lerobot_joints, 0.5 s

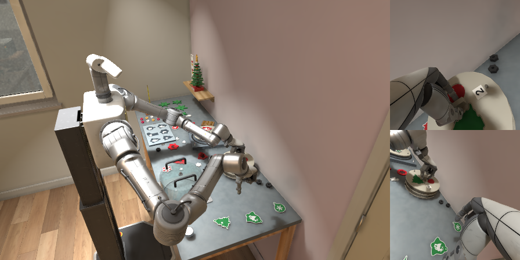R joints 21 77 -27 123 62 -56 24, 574 -378 1032, 0 0 -100, 91 42 0, 52, tips 11 4 134, 17 98 136, 7 47 80, -11 43 71. L joints 55 15 -65 76 22 -69 67, 729 -40 899, 0 0 -100, -99 10 0, 8, tips 16 -33 134, 17 -66 136, 7 -47 80, -10 -44 71. Torso joints 817. Base. Camera 102 -1091 1845, 28 81 -52, 94 -34 -3
{"right_j1.pos": 20.7, "right_j2.pos": 76.7, "right_j3.pos": -27.2, "right_j4.pos": 123.4, "right_j5.pos": 62.3, "right_j6.pos": -55.7, "right_j7.pos": 23.8, "right_grip.pos": 50, "right_thumb_x.pos": 11.0, "right_thumb_y.pos": 4.0, "right_thumb_z.pos": 133.8, "right_index_x.pos": 16.5, "right_index_y.pos": 97.8, "right_index_z.pos": 135.6, "right_middle_x.pos": 6.9, "right_middle_y.pos": 47.1, "right_middle_z.pos": 79.8, "right_ring_x.pos": -10.7, "right_ring_y.pos": 43.5, "right_ring_z.pos": 71.3, "left_j1.pos": 55.4, "left_j2.pos": 15.4, "left_j3.pos": -65.2, "left_j4.pos": 75.9, "left_j5.pos": 22.4, "left_j6.pos": -69.3, "left_j7.pos": 67.3, "left_grip.pos": 7, "left_thumb_x.pos": 15.7, "left_thumb_y.pos": -32.8, "left_thumb_z.pos": 133.9, "left_index_x.pos": 16.7, "left_index_y.pos": -66.4, "left_index_z.pos": 135.5, "left_middle_x.pos": 6.8, "left_middle_y.pos": -46.8, "left_middle_z.pos": 80.3, "left_ring_x.pos": -10.5, "left_ring_y.pos": -43.5, "left_ring_z.pos": 71.3, "t1.pos": 817.3, "forward.pos": 0.0, "left.pos": 0.0, "turn_left.pos": 0.0}

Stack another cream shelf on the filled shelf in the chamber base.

{"right_j1.pos": 20.7, "right_j2.pos": 76.7, "right_j3.pos": -27.2, "right_j4.pos": 123.4, "right_j5.pos": 62.3, "right_j6.pos": -55.7, "right_j7.pos": 23.8, "right_grip.pos": 50, "right_thumb_x.pos": 10.5, "right_thumb_y.pos": 4.0, "right_thumb_z.pos": 133.7, "right_index_x.pos": 16.6, "right_index_y.pos": 98.0, "right_index_z.pos": 135.6, "right_middle_x.pos": 6.9, "right_middle_y.pos": 47.1, "right_middle_z.pos": 79.3, "right_ring_x.pos": -10.7, "right_ring_y.pos": 43.5, "right_ring_z.pos": 71.4, "left_j1.pos": 55.5, "left_j2.pos": 15.4, "left_j3.pos": -65.2, "left_j4.pos": 75.9, "left_j5.pos": 22.4, "left_j6.pos": -69.4, "left_j7.pos": 67.3, "left_grip.pos": 0, "left_thumb_x.pos": 16.5, "left_thumb_y.pos": -37.7, "left_thumb_z.pos": 134.4, "left_index_x.pos": 17.1, "left_index_y.pos": -63.5, "left_index_z.pos": 135.0, "left_middle_x.pos": 6.6, "left_middle_y.pos": -46.9, "left_middle_z.pos": 80.8, "left_ring_x.pos": -10.6, "left_ring_y.pos": -43.4, "left_ring_z.pos": 71.8, "t1.pos": 817.3, "forward.pos": 0.0, "left.pos": 0.2, "turn_left.pos": 0.0}
